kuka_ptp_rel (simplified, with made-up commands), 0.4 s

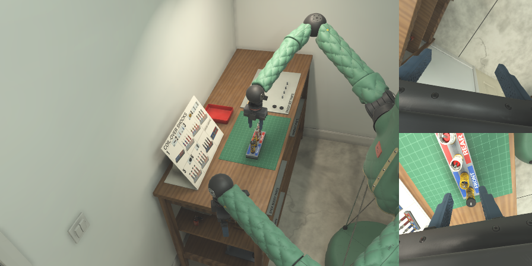R joints -42 123 40 120 107 -71 -15, 652 -339 164, 0 1 -100, -90 43 0, 45. L joints 91 46 -77 96 92 -103 50, 821 258 231, 0 0 -100, 0 100 0, 110. Torso joints 581. Base. Camera 755 1019 1395, 10 -73 -67, -99 -3 -12

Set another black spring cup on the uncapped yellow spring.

R: PTP_REL {A1 5.25, A2 -9.61, A3 -5.44, A4 1.80, A5 -4.34, A6 -4.24, A7 4.74}
L: PTP_REL {A1 -0.02, A2 -0.02, A3 -0.02, A4 -0.08, A5 -0.01, A6 0.02, A7 -0.05}
